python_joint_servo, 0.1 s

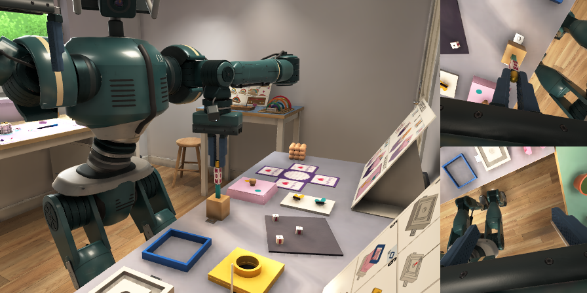R joints 22 128 11 121 -41 98 -149, 254 -330 1196, 0 0 -100, 0 -100 0, 110. L joints 93 28 -91 125 -87 89 26, 318 60 965, 1 0 -100, -94 -33 -1, 12. Torso joints 385. Base. Camera 780 -523 1199, -59 76 -26, 79 62 0
right.servo_j([0.389, 2.227, 0.196, 2.119, -0.710, 1.716, -2.595])
right.gripper.move(0.110)
left.servo_j([1.632, 0.496, -1.582, 2.184, -1.523, 1.560, 0.451])
left.gripper.move(0.012)
torso.move(0.385)
base.move(0.000, 0.000, 0.000)

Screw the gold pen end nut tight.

right.servo_j([0.390, 2.225, 0.193, 2.123, -0.713, 1.713, -2.593])
left.servo_j([1.625, 0.498, -1.580, 2.181, -1.524, 1.554, -0.077])
left.gripper.move(0.000)
torso.move(0.386)
